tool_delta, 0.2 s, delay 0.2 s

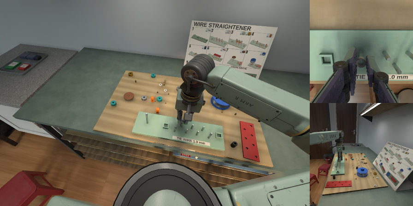R 115 476 300, 0 100 0, 98 0 -21, 14. Base. Camera 1315, 0 77 63, 100 0 0

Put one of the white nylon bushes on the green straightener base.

R501501512500500500496 B500500500
